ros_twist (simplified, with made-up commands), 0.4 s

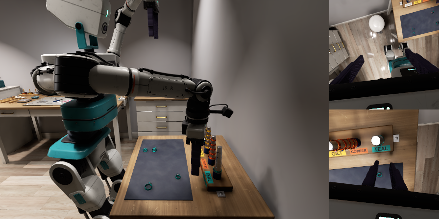R 550 -294 63, 1 0 -100, -15 -99 0, 33. L 339 180 514, 0 0 -100, 0 -100 0, 128. Base. Camera 511 -769 420, -12 94 -31, 99 12 -2

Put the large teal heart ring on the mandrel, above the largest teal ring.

right_twist: {linear: {x: -0.172, y: -0.043, z: -0.016}, angular: {x: 0.00, y: 0.01, z: -1.90}}
right_gripper: {position: 0.033}
left_twist: {linear: {x: 0.000, y: 0.000, z: 0.000}, angular: {x: 0.00, y: 0.00, z: 0.00}}
left_gripper: {position: 0.128}
cmd_vel: {linear: {x: 0.000, y: 0.000}, angular: {z: 0.000}}
